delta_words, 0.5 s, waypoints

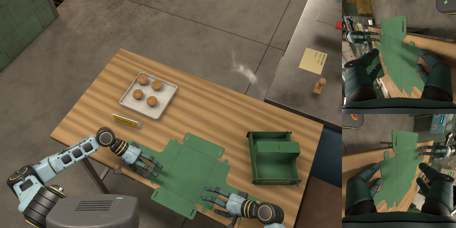R 117 1109 324, -72 58 37, -52 -81 27, 78, tips 19 -46 131, 19 48 131, -19 48 131, -19 -46 131. L -111 1109 442, 73 58 -38, -51 82 26, 78, tips 19 46 132, 19 -48 131, -19 -48 131, -19 46 131. Base. Camera 1159, -3 85 53, 100 3 0

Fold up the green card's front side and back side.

R left 14 up 1 away 8 tipaway 0 open 6t500495500i500500500m500500500r500495500 L right 13 up 2 near 7 tipaway 0 open 6t500505499i500500500m500500500r500505499 B500500500
